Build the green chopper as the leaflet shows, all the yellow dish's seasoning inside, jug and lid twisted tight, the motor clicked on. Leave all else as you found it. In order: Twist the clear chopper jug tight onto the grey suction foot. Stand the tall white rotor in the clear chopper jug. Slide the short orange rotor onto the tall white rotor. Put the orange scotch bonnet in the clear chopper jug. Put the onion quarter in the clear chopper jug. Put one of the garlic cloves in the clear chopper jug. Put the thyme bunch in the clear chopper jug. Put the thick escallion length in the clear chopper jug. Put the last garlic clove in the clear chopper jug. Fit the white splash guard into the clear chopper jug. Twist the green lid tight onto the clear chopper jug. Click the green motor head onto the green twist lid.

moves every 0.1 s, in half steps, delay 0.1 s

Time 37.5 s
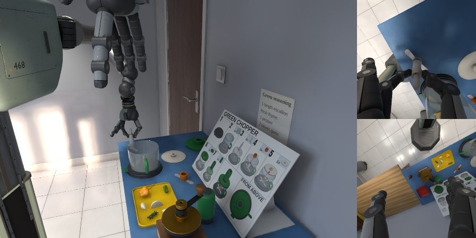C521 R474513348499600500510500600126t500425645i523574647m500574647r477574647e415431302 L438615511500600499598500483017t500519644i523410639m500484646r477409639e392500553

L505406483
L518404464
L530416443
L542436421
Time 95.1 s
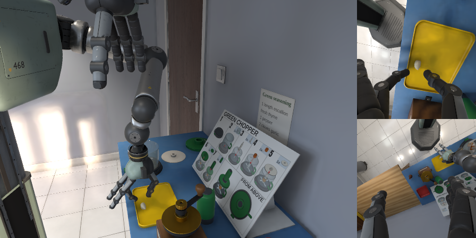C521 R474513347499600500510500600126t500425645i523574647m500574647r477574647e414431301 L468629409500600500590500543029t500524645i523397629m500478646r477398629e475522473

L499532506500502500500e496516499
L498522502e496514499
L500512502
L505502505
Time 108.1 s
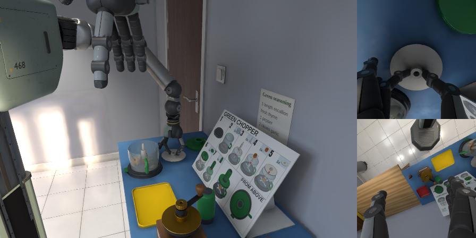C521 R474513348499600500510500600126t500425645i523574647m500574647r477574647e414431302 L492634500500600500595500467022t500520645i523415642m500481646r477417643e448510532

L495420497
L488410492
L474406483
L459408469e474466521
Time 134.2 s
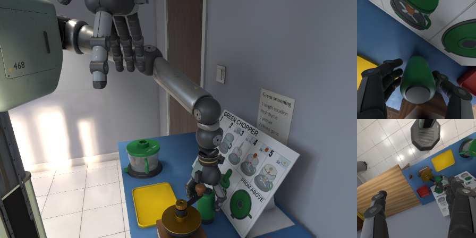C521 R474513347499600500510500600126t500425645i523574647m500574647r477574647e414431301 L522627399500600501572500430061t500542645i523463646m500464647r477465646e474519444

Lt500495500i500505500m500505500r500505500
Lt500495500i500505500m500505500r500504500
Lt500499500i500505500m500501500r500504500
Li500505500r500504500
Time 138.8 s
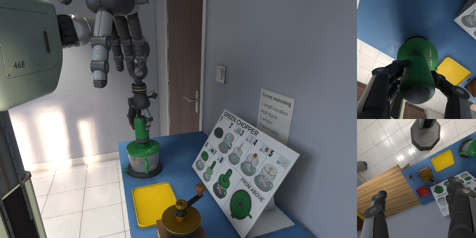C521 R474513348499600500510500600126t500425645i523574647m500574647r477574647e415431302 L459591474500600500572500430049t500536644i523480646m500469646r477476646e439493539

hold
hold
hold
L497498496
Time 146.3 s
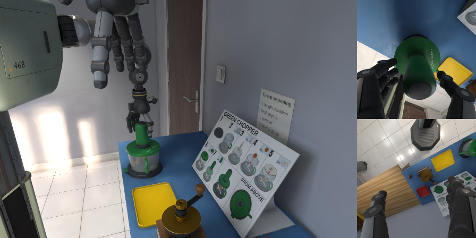C521 R474513348499600500510500600126t500425645i523574647m500574647r477574647e414431302 L459595474500600497572498430084t500554645i523451647m500452647r477453646e438496540

L498432498t500497500e493468503
L496434499t500497500e491472504
L496440499
L498456500
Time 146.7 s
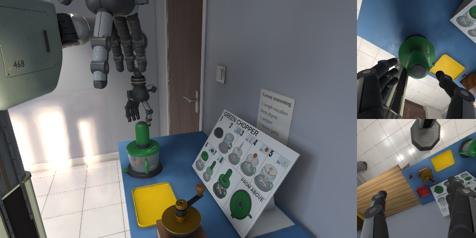C521 R474513348499600500510500600126t500425645i523574647m500574647r477574647e415431302 L459581474500600497572498430081t500551645i523451647m500452647r477452646e435489541

L498474500
L498488498
hold
L498498498
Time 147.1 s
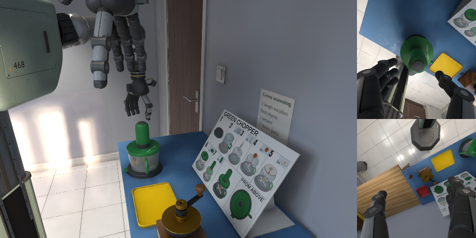C521 R474513348499600500510500600126t500425645i523574647m500574647r477574647e415431302 L459578474500600497572498431080t500550645i523451647m500452647r477452646e434488541

hold
L498498500t500502500i500498500m500497500r500497500
L503498506t500505500i500495500m500494500r500494500
L512496512502500500500t500509500i500492500m500491500r500491500e498490502
L525492522t500511500i500489500m500489500r500489500e496482499
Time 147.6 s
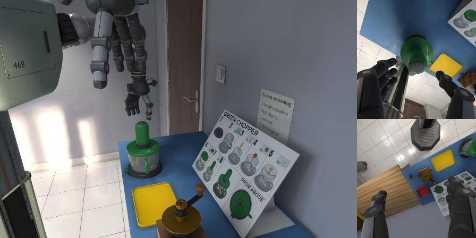C521 R474513348499600500510500600126t500425645i523574647m500574647r477574647e415431302 L460577475500600497572498430086t500552645i523449647m500449647r477449647e434488542

L537486532t500511500i500490500m500490500r500490500e488484502
L546484540502500500500e487490507
L551484545
L547486544504500497500
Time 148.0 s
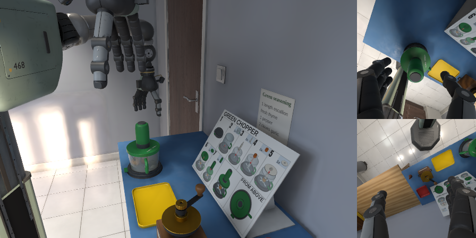C521 R474513348499600500510500600126t500425645i523574647m500574647r477574647e414431302 L470575484500600499572499430107t500563645i523438647m500438647r477438647e431485543

L542486539
L529488525
L517492515502500500500
hold
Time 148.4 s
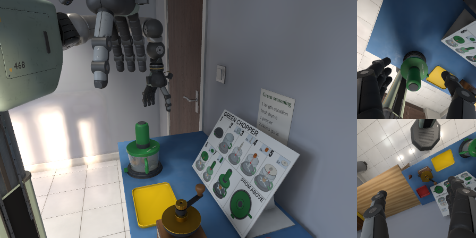C521 R474513348499600500510500600126t500425645i523574647m500574647r477574647e414431302 L477573490500600500572500430109t500564645i523438647m500438647r477438647e430485543

L500498500
hold
hold
hold
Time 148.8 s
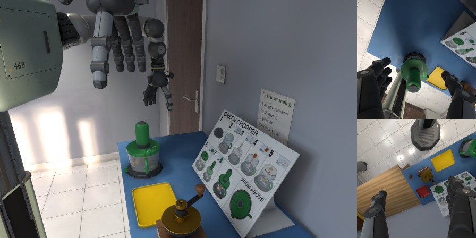C521 R474513348499600500510500600126t500425645i523574647m500574647r477574647e414431302 L478573491500600500572500430109t500565645i523438647m500438647r477438647e431485543

hold
hold
hold
hold
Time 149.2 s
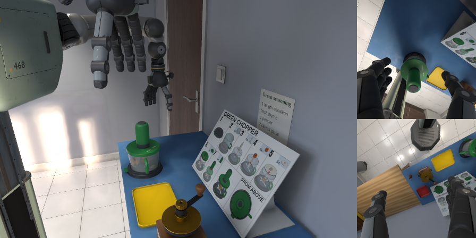C521 R474513348499600500510500600126t500425645i523574647m500574647r477574647e414431302 L478573491500600500572500430109t500565645i523438647m500438647r477438647e431485543

done
